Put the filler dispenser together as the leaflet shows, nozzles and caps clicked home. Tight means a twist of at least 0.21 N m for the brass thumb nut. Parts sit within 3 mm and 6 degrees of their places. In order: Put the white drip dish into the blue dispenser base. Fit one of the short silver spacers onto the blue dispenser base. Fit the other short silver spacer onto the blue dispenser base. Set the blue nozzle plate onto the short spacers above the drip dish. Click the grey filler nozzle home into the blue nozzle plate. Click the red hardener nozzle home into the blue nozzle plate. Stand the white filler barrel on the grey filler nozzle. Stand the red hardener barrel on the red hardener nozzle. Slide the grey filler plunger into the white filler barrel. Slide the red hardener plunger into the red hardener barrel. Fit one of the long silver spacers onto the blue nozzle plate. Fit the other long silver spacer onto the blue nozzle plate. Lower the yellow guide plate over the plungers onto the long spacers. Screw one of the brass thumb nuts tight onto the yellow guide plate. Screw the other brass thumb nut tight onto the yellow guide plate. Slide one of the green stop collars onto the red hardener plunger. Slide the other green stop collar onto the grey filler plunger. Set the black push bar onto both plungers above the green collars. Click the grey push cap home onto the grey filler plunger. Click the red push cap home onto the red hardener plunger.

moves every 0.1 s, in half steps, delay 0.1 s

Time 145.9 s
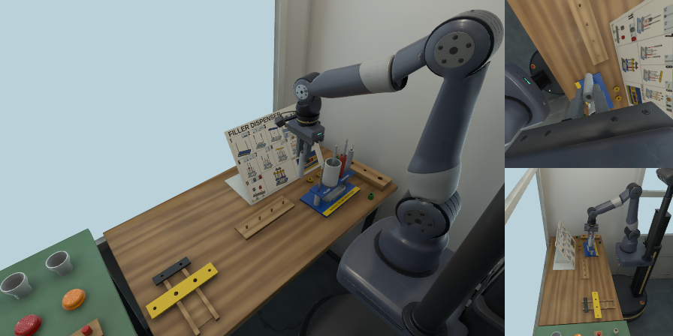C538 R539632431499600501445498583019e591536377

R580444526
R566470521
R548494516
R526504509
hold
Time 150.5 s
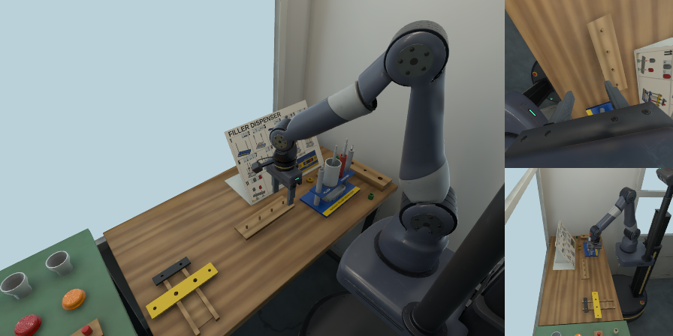C538 R515659406500600501441499581060e570542380

R415532437
R415532437499498502500
R415530437
R416530438499498502500
R417530437499496502500
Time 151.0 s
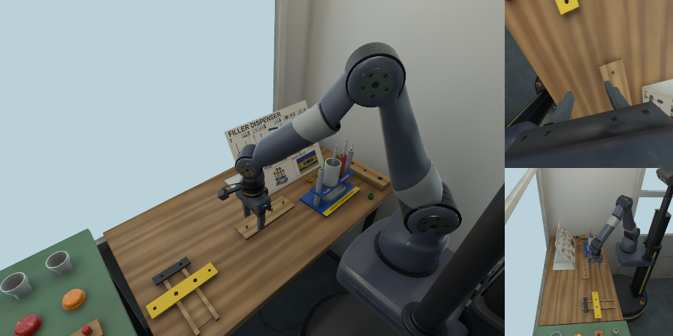C538 R494666390500600501440499580060e556549377

R417532437
R418530440500498500500
R416530438
R416530438499498502500
R416530438499496502500
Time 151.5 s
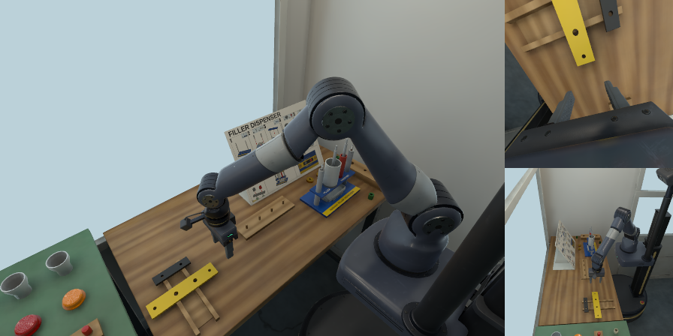C538 R471675373500600501438500579060e538562370

R416530438
R421528439499498502500
R430524446
R444520459500498503500
R469510477
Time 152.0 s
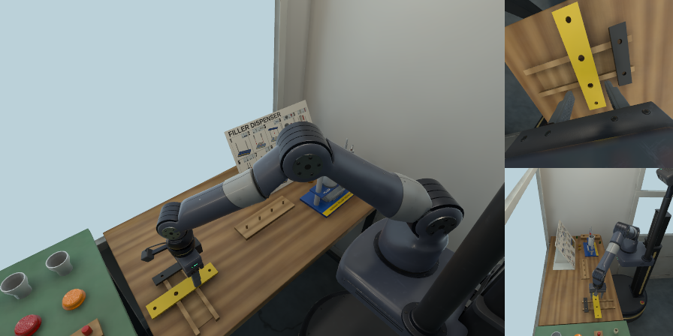C538 R450682356500600500436500577060e524580361

R493502492
R502498501
R502498501
R502502501
R502522501
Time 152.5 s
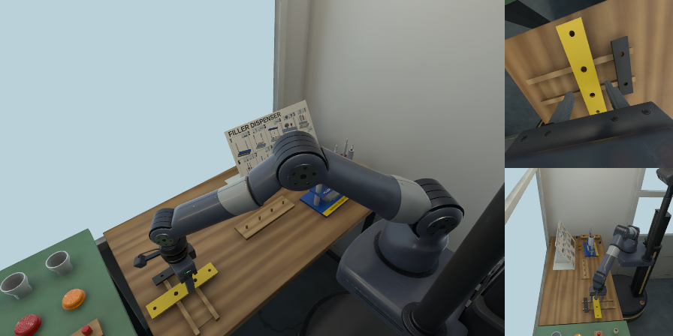C538 R447683354499600501436499577060e521584360

R502544501
R502546501
R502534501
R502516501499500502500
hold
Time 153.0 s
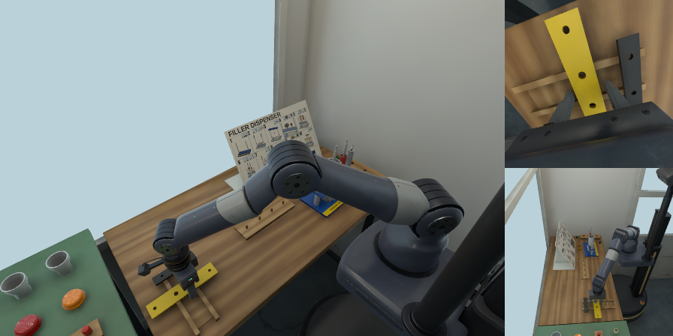C538 R447694355499600500436499577060e519590360

R503498500
R503498500500500500460
R503498500500500500460
R502498501500500500460
R502498501500500500460
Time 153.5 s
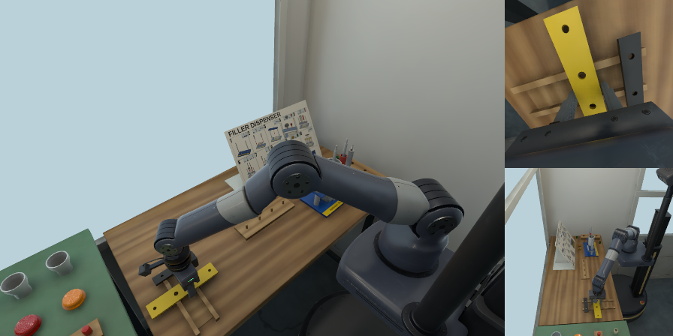C538 R447693355499600500436499577043e519590360

R503498500500500500490
R503498500500500500490
R503498500500500500490
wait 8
R523474512500500500505
R547452524
R566444539
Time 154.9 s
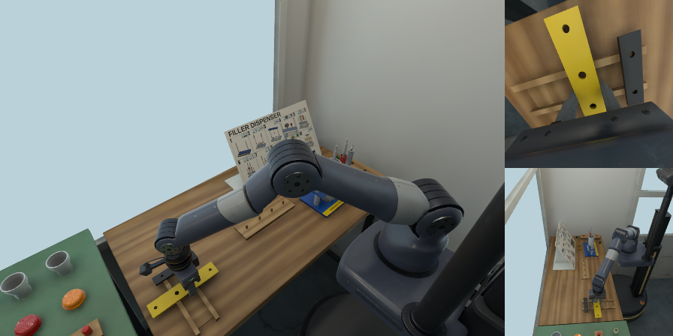C538 R449692356500600500436500577043e520587360

R580448546
R586448551
R586450548
R588452550
R588450550
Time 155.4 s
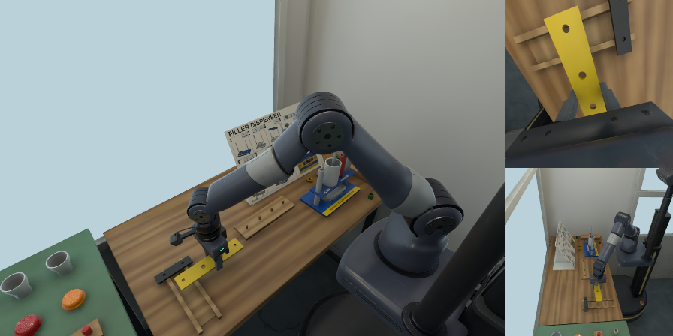C538 R471677369499600500436499577043e538562368

R588450550
R586450551
R586450551
R585452550
R586452548500498500500
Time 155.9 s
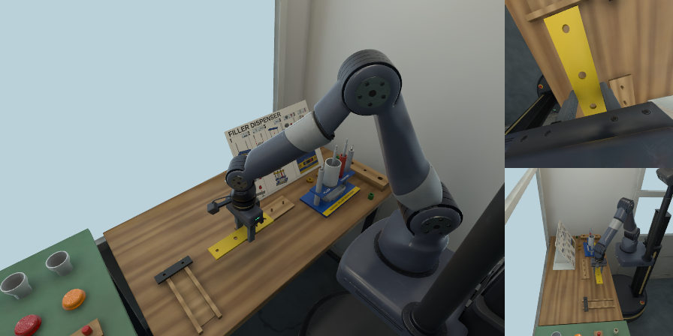C538 R495664383499600500436499577043e558547374

R588450550
R585452550
R586452551
R586450551
R585450550501500498500
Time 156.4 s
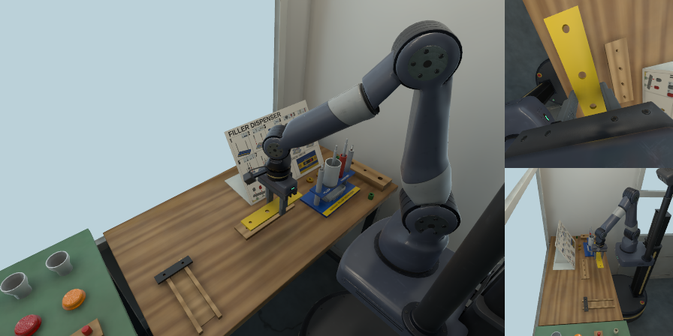C538 R516652396499600500435499576043e577539374

R584452552
R585452553
R586452551
R586450551
R585452553501498498500
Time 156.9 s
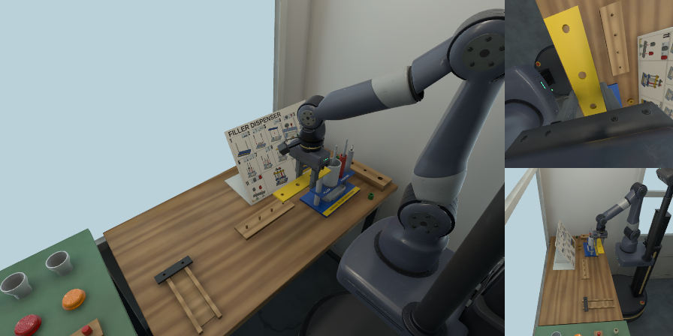C538 R539640410499600500435499576043e597535369

R585454557
R584458562
R580464566
R576472576
R570484584
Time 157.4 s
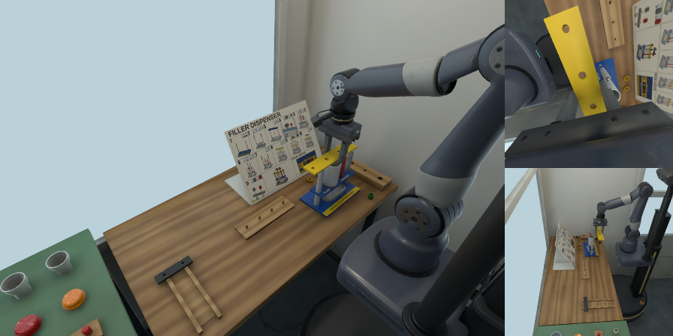C538 R564628427499600500435499576043e604535362

R552506591
R534522595
R522528585
R516524566
R508514536
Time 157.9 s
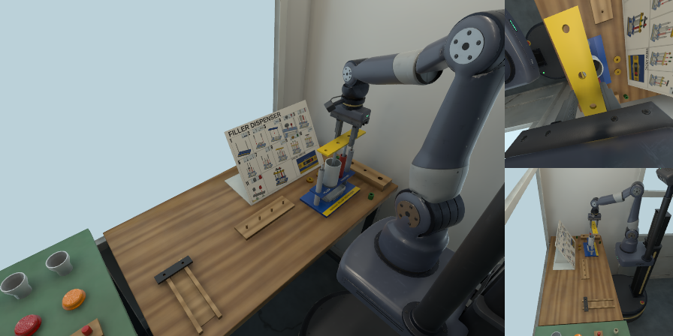C538 R575631449500600500435500576043e598536379

R502504514
hold
hold
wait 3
R498500499
hold
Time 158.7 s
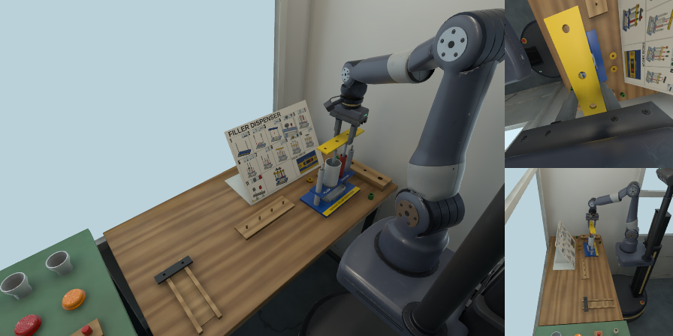C538 R575632452500600501435499576043e598536380

hold
hold
R501510498500498500490
R500522497
R500530497
R501534498
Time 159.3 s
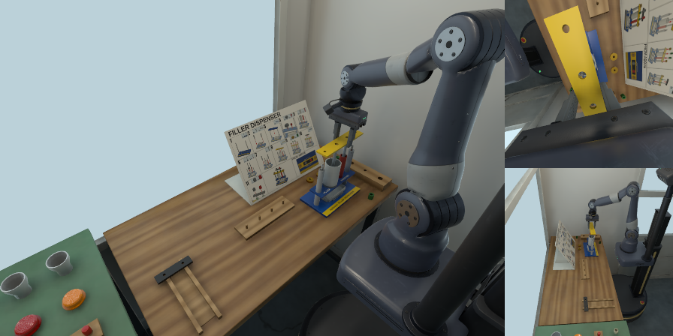C538 R575636452500600501434500575043e597536381

R502538501
R500544500
R500546500
R501546498
R501538498
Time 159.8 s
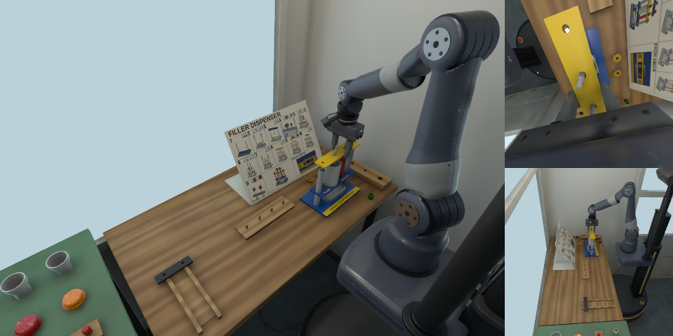C538 R575649452500600501434500575043e595538389

R501530498
R500516500
hold
hold
R500502500500500500515
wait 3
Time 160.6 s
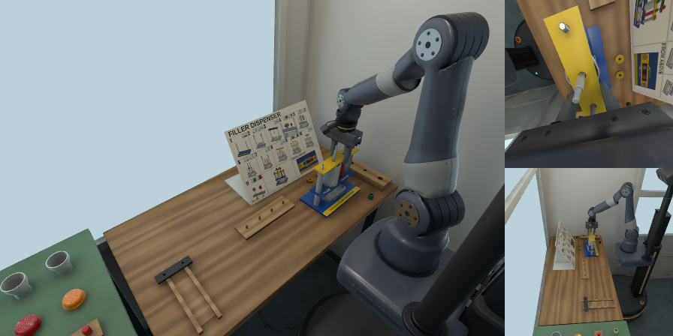C538 R575652452500600500434500575043e594539391

hold
hold
hold
R503498500
R499482502
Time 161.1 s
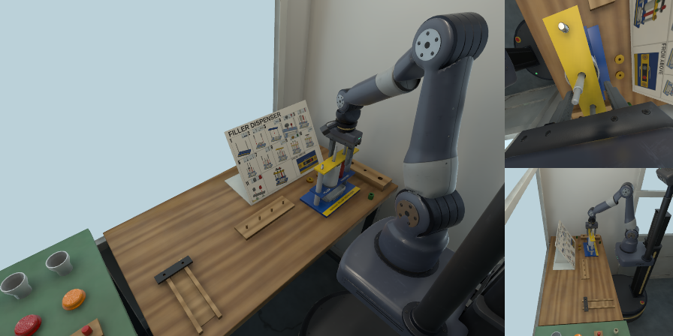C538 R575653452500600500434500575058e594539392

R493458502
R478448516500498500494
R458460541
R446488560500496500500
R448524561500494500500
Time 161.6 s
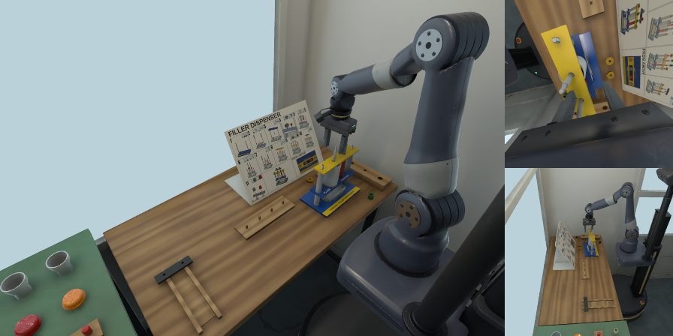C538 R566644460500600501433500574052e592540394

R459554552500494500500
R472574541500494500500
R482582534
R487588528500498500500
R489592519502498501500
